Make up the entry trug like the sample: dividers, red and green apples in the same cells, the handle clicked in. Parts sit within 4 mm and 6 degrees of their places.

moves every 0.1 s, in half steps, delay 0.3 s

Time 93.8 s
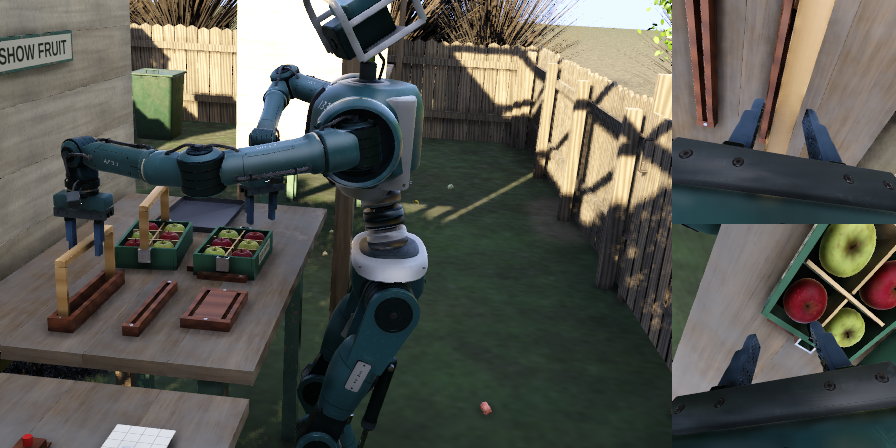C518 R459651724499600501428500431060e469566790 L376641621500600500401500511046e444584588

R509504550502486499500e568512521
R504502526500492500500e537506507
Re516502502
hold
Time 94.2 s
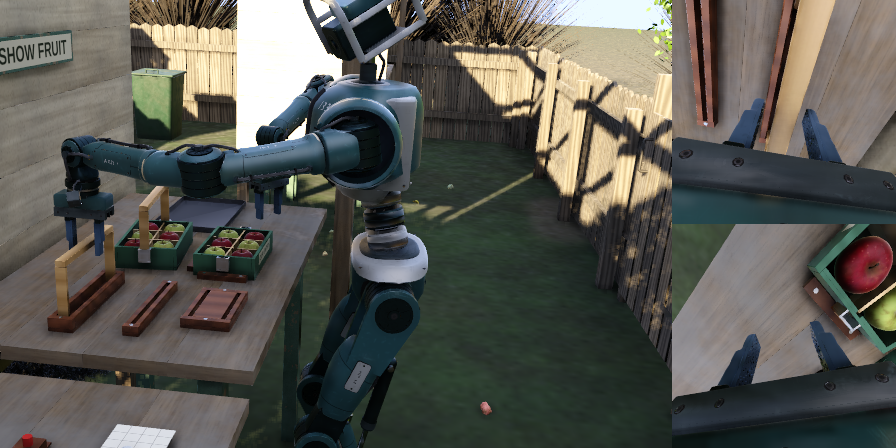C518 R462652741500600500440500420060e495573803 L376641621500600500401500511046e444585588

hold
R500500500 L500500500500498500460
L500500500500498500460
L500500500500500500460
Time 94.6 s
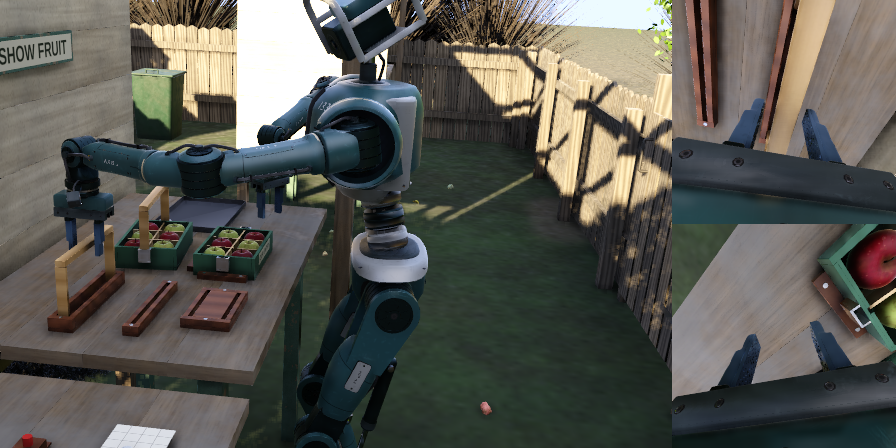C518 R462652743500600500442500419060e500574805 L376641621500600500401500511046e444585588

L500500500500502500463
hold
L500500500500500500500
hold
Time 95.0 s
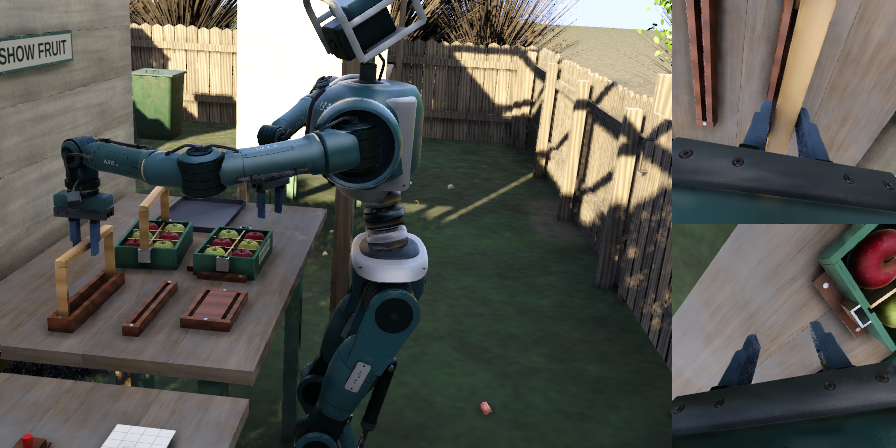C518 R462652743500600500442500419060e500574805 L376641621500600500401500510028e444585588

hold
L500480500
L501458502
L506432504e499464492
L514420509e500458489
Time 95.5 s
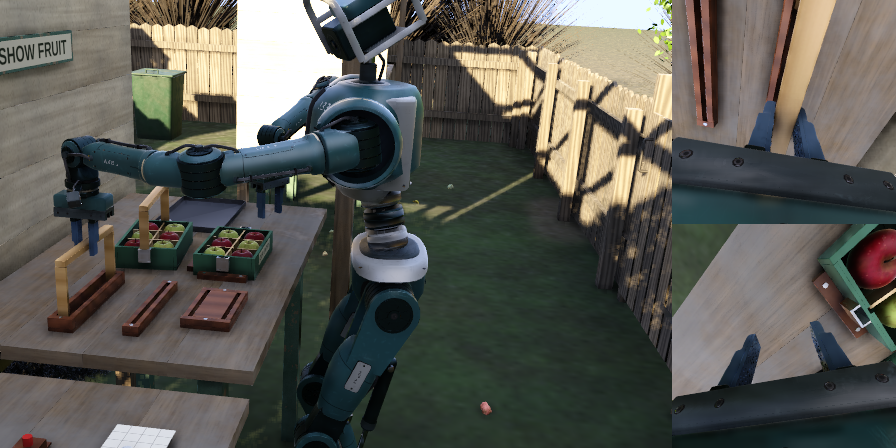C518 R462652743500600500442500419060e500574805 L376641621500600500401500511022e444585588

L535420525
L561432545
L578452557
L586468565
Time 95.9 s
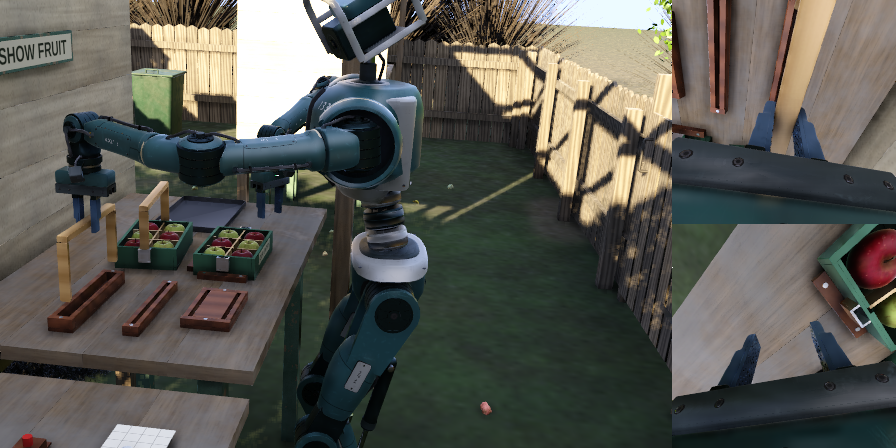C518 R462652743500600500442500419060e500574805 L378626622499600500401499511021e444578586

L588478571
L586484576e498498505
L581490580e493494516
L578492585
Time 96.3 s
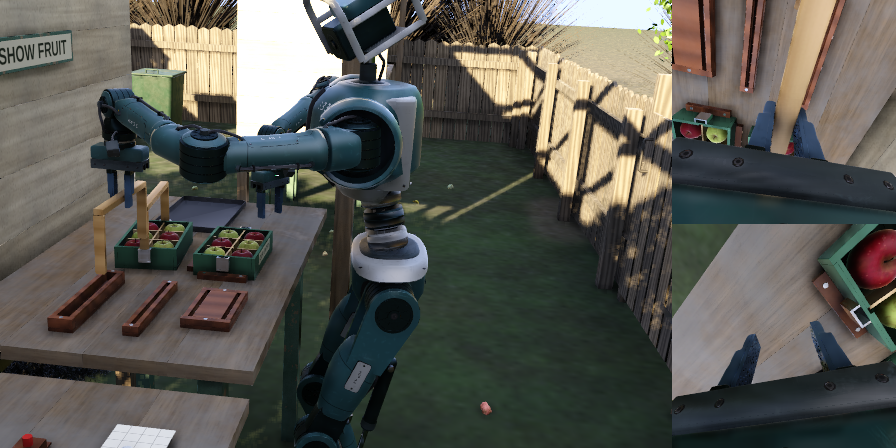C518 R462652743500600500442500419060e500574805 L395616635499600500401499511021e446576582

L575494587
Re500502500 L572498590e483480545
L571500593e482476554
L567500590e484482562
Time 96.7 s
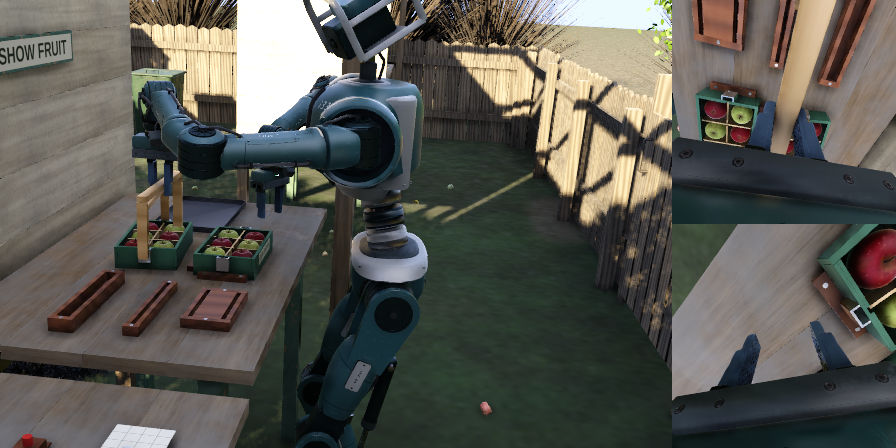C518 R462652743500600500442500419060e500574805 L412614652499600500401499511021e444575585

L568502592
L566502592
L566502592
L565508589
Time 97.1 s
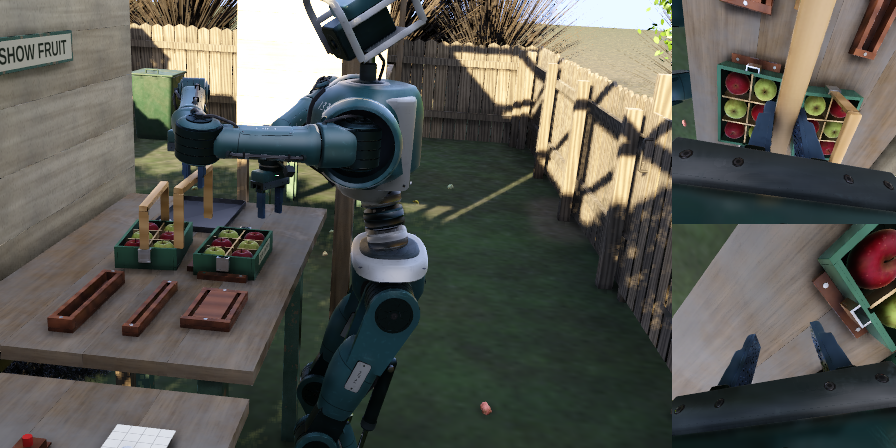C518 R462653743500600500442500419060e500574805 L426614671500600499401500511021e440571597

L556524577
L544542562
L525550537
L510548515
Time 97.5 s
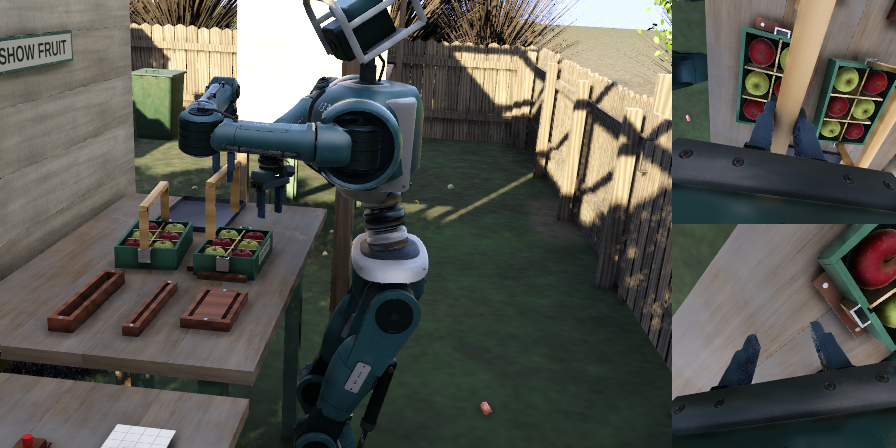C518 R462652743500600500442500419060e500575805 L440616690500600499401500511021e438571614

L503528503
hold
hold
hold
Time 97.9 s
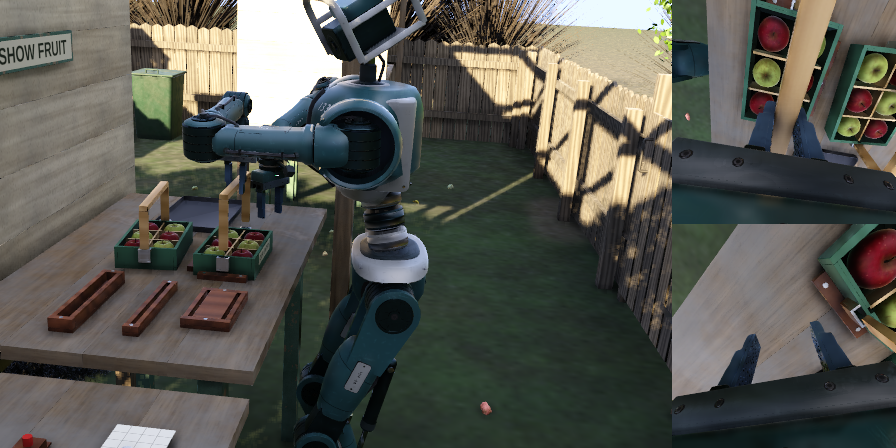C518 R462652743500600500442500419060e500575805 L445624697500600500401500510021e439576623

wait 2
L499502498
L498506494
L498510494
L497510497
L497510499
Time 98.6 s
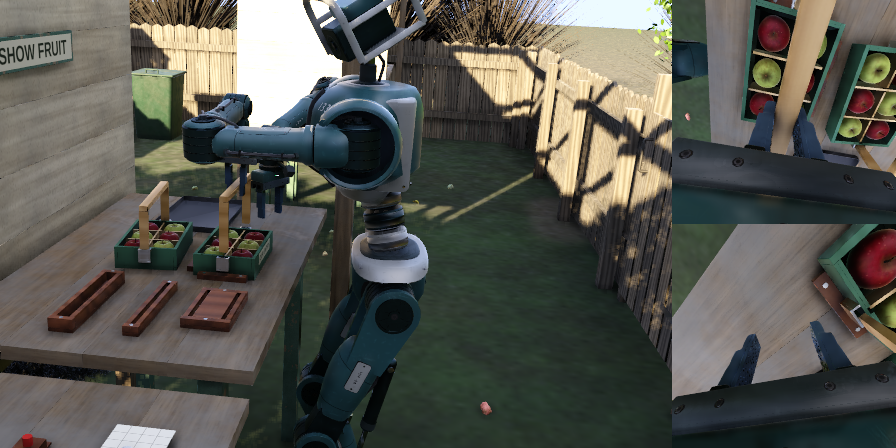C518 R462652743500600500442500419060e500575805 L445626697500600500401500511021e439577622

L500512500
L500512500
L500512500
L500500500
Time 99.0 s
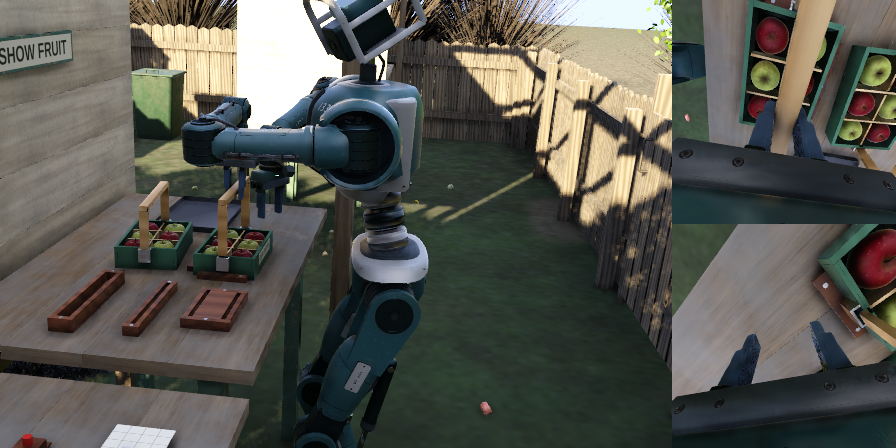C518 R462652743500600500442500419060e500575805 L445628696500600500401500511021e439578622

hold
hold
hold
hold
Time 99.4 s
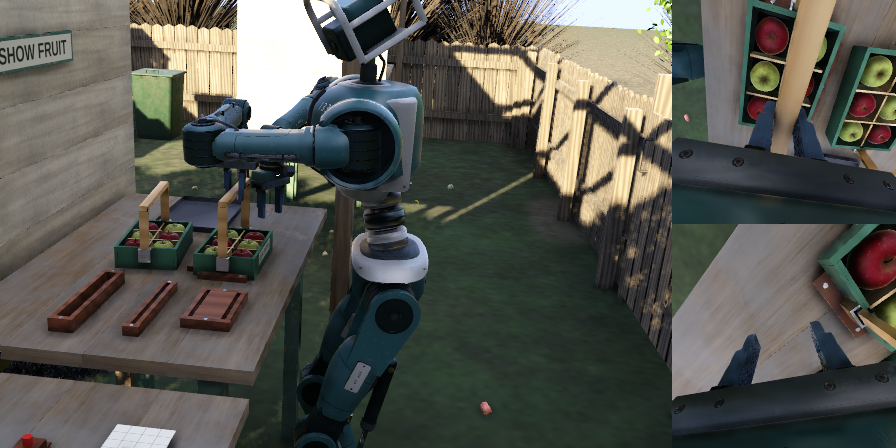C518 R462652743500600500442500419060e500575805 L445629696500600500401500511022e439578622

hold
L500498500
L500494500
L500492500
L501496502
hold
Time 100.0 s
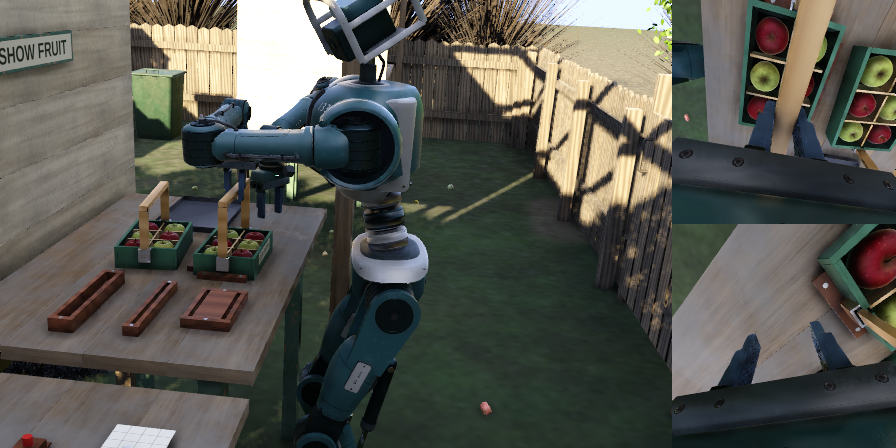C518 R462652743500600500442500419060e500575805 L445629696500600500401500511021e439578621

L501502502
L500506500
L500510500
L500510500
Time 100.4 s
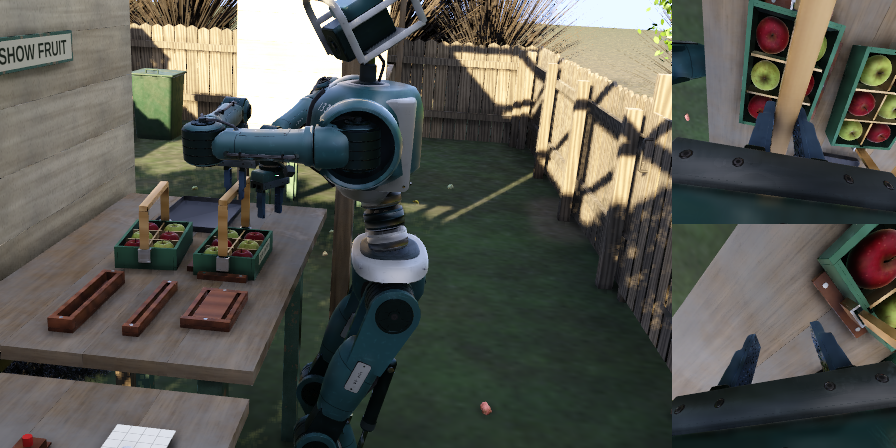C518 R462652743500600500442500419060e500575805 L445628696500600500401500511021e439578622

L500510500
L500510500
L500512500
L500512500
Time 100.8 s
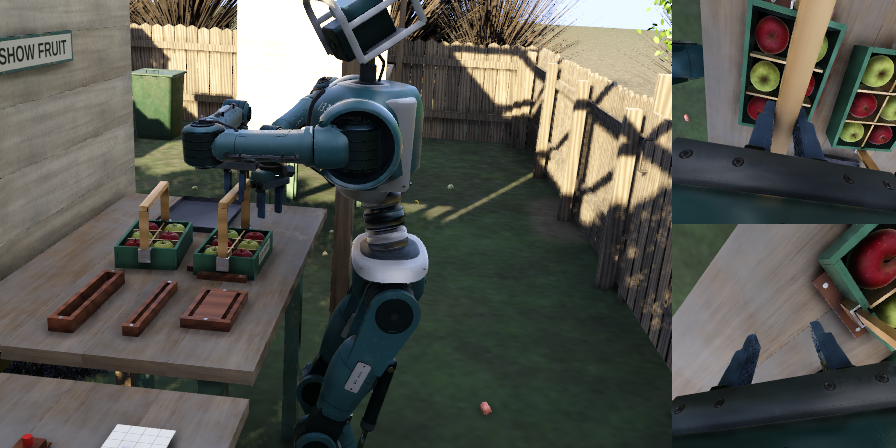C518 R462652743500600500442500419060e500575805 L445630696500600500401500511022e439579622

L500512500
L500512500
L500512500
L500510500
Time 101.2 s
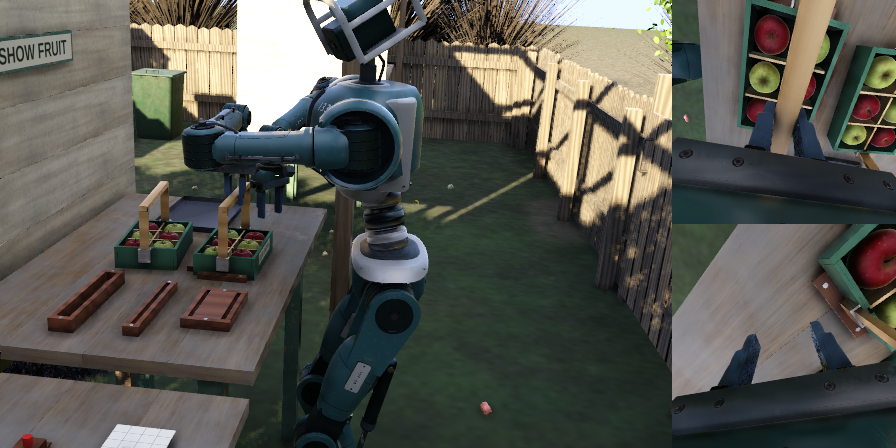C518 R462652743500600500442500419060e500575805 L445632696500600500401500511022e439580622

L500510500
L500510500
L500512500
L500508500
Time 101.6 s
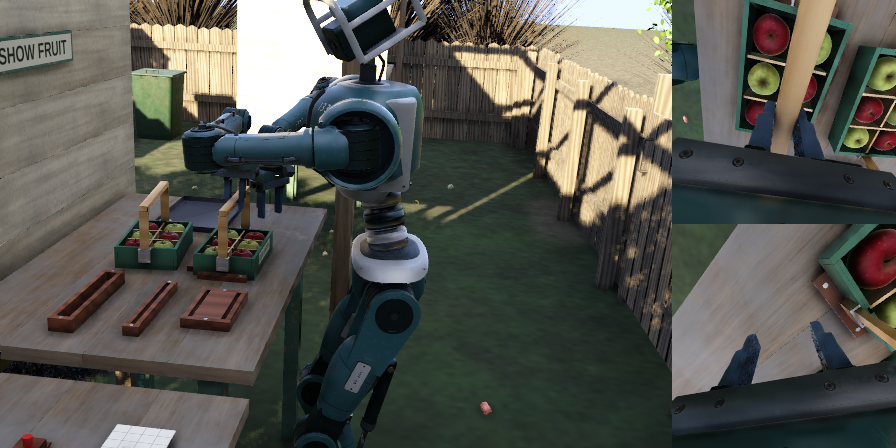C518 R462652743500600500442500419060e500575805 L445634696500600500401500511022e439582622

L500500500
hold
hold
hold
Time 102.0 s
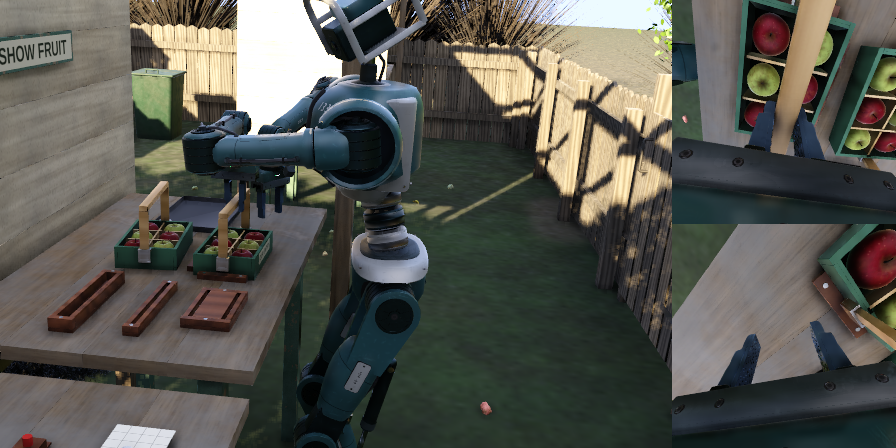C518 R462652743500600500442500419060e500575805 L445636696500600500401500511022e439582622

hold
hold
L500504500
L500508500
L500512500
L500518500
L500522500
L500526500
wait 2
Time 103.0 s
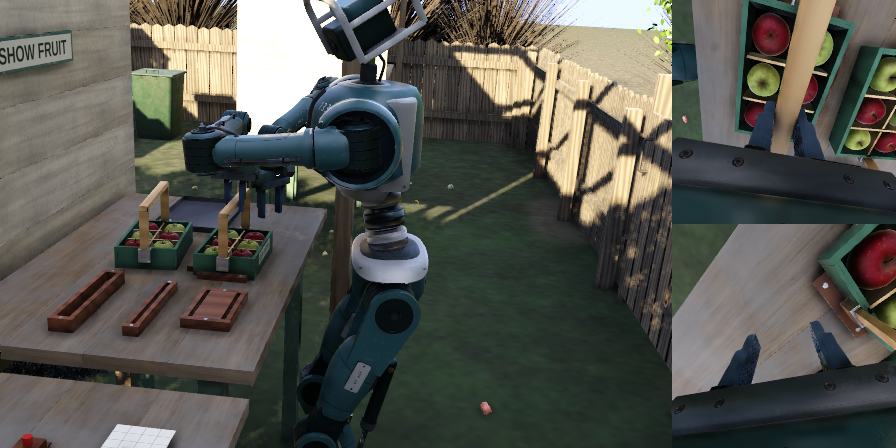C518 R462652743500600500442500419060e500575805 L445636696500600500401500511022e439582622

L499510498
L499498498
L500494500
hold
L500494500
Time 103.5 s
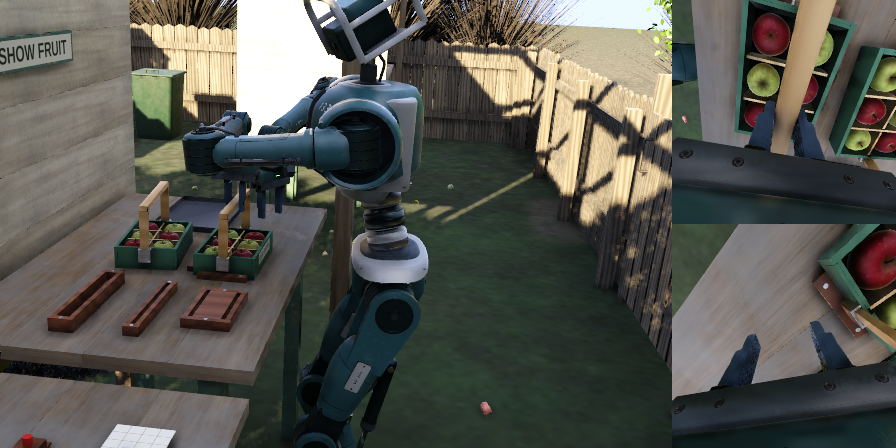C518 R463652743500600500442500419060e500575805 L445636696500600500401500511022e439583622

hold
L500500500
hold
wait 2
L500500500500500500512
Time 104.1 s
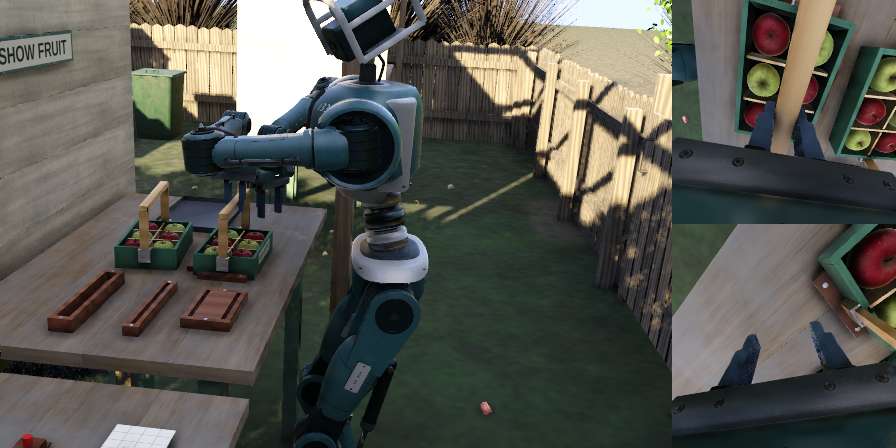C518 R462652743500600500442500419060e500575805 L445636696500600500401500511022e439583622

hold
hold
hold
hold
hold
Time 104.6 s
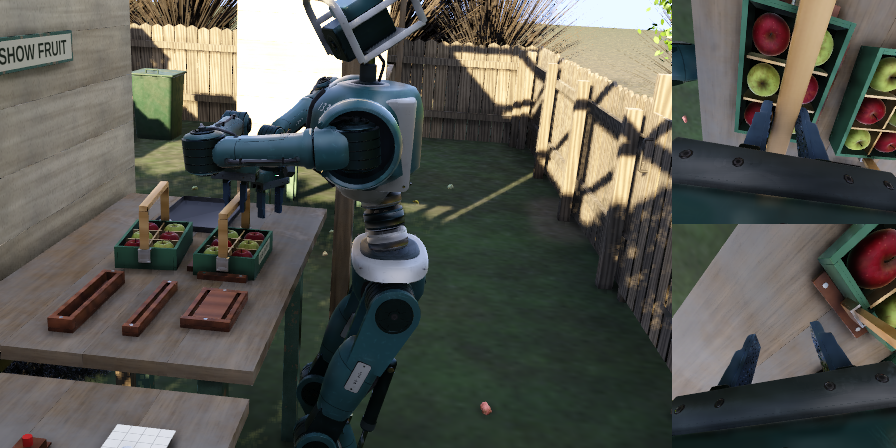C518 R462652743500600500442500419060e500575805 L445636696500600500401500511032e439583622

R500486506500500500513 L500480500500500500527
R501470514 L500458500
R504452522 L501436497
R505442528 L500428489
R503440531 L492432464500498500500
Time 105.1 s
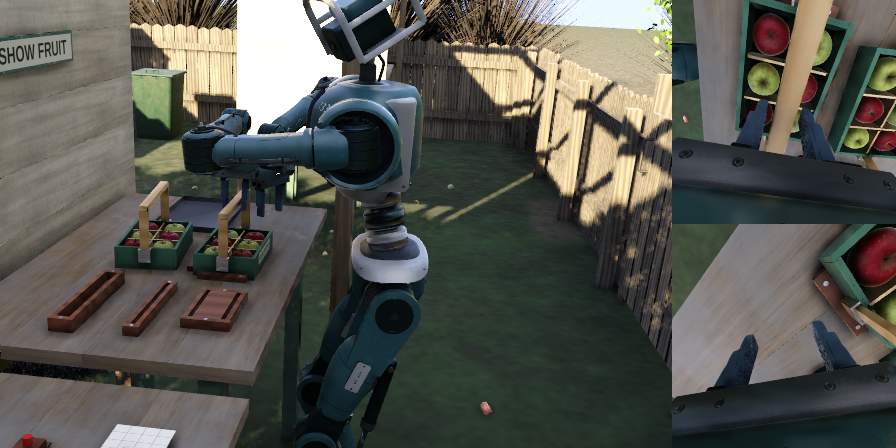C518 R462651744500600500442500419065e501575805 L445635696500600500401500511037e439582622

R503444529 L486444437
R502454523 L480466416
R502466516 L478486405
R501482508 L477498402
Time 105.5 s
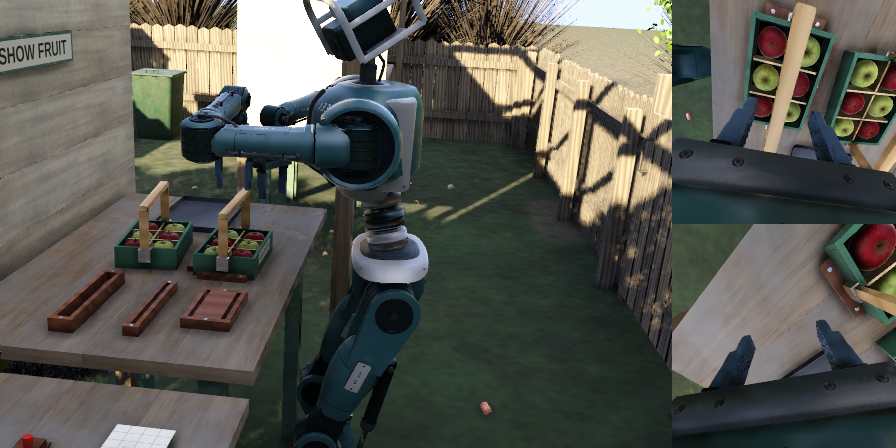C518 R463640749500600500442500419073e512575806 L444621693500600500401500510061e438575619

L479500403
L480500411e522498414
L484498425
L486498443
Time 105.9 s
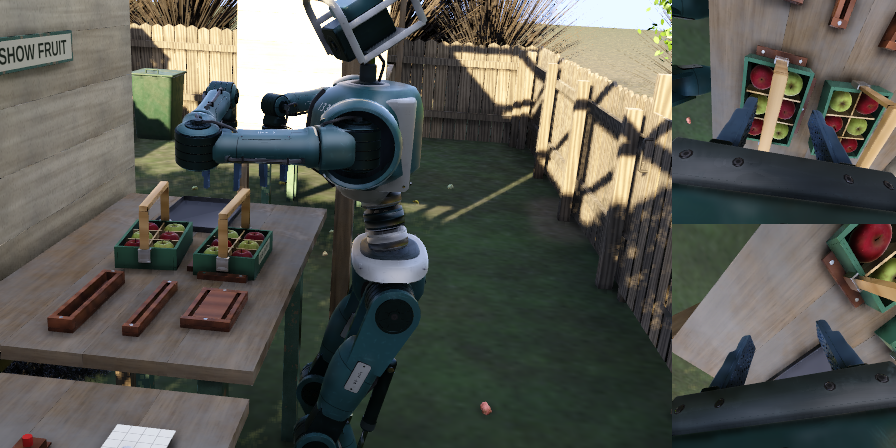C518 R464632753500600500442500419073e517576806 L440616674499600501400499510061e440575600

L490500459
L496500478
hold
L500500500
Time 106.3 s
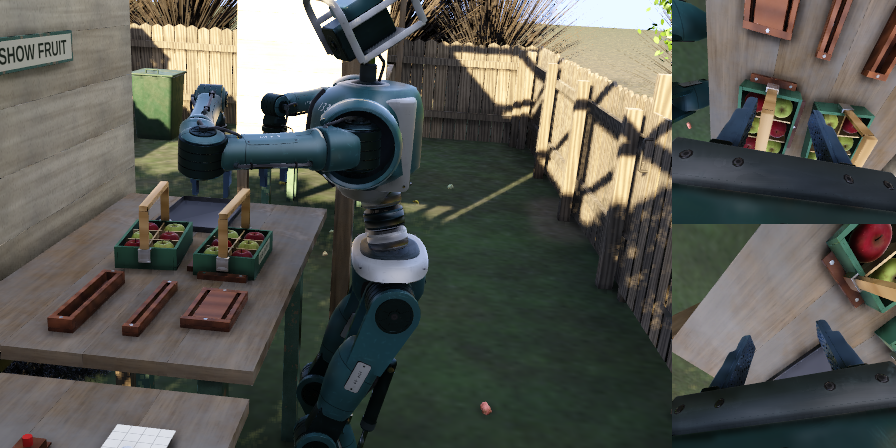C518 R464632753500600500442500419073e517576806 L436616656500600500400500510061e444575584

hold
hold
hold
hold
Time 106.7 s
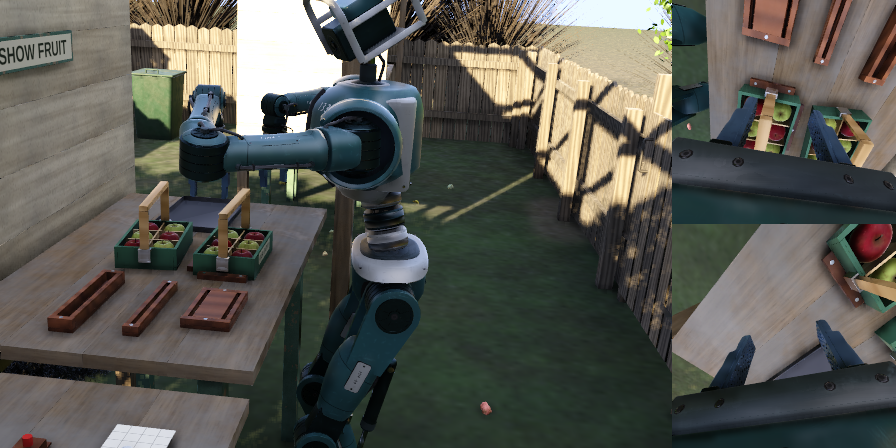C518 R464632753500600500442500419073e517576806 L436616655500600500400500510061e446575582

hold
hold
hold
hold
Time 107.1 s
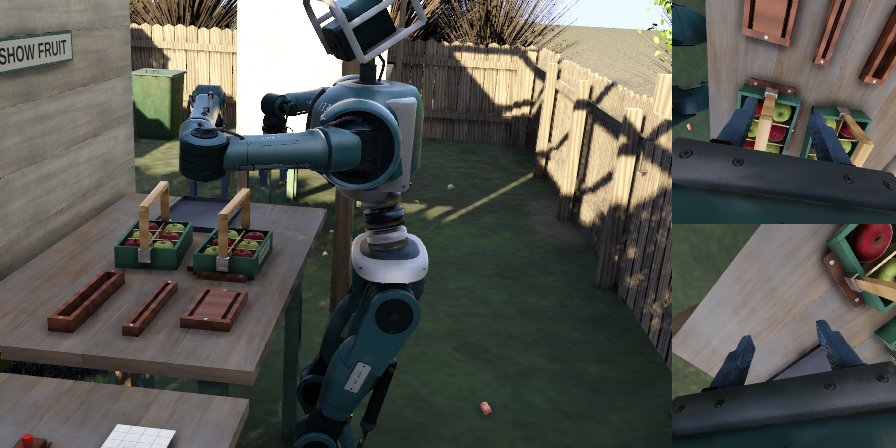C518 R464632753500600500442500419073e517576806 L436616655500600500400500510061e446575582

hold
hold
hold
hold
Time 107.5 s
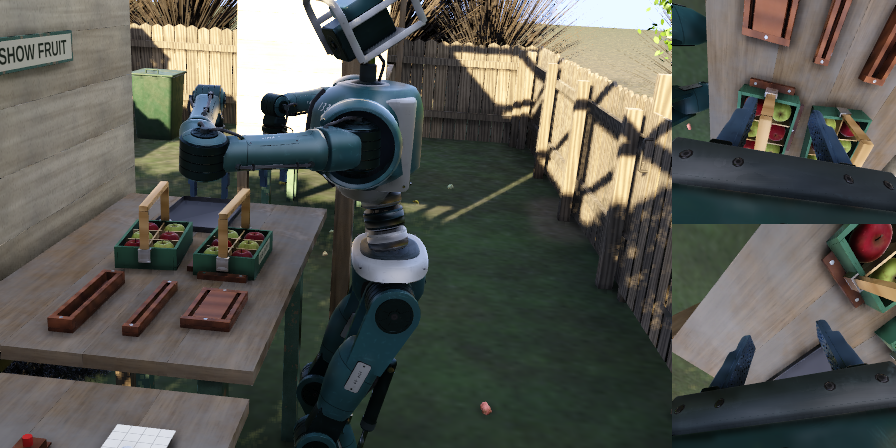C518 R464632753500600500442500419073e517576806 L436616655500600500400500510061e446575582

done
